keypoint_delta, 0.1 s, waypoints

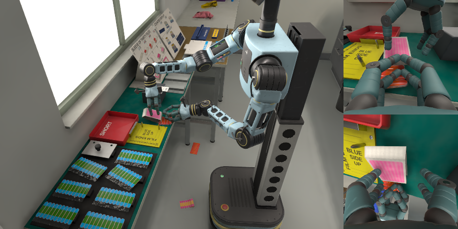R -114 826 1148, 13 97 -21, 5 21 98, 78, tips 19 -47 131, 19 47 131, -19 47 131, -19 -47 131. L -57 844 1124, -96 26 13, 14 0 99, 0, tips 19 6 130, 19 -7 130, -19 -6 130, -19 7 130. Base. Camera 1675, -2 60 80, 100 3 0

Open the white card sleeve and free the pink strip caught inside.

R500501500499501504499499495t500500500i500500500r500500500 L499506498502501502501501502t500498499i500504499m500503499r500496499 B500500500
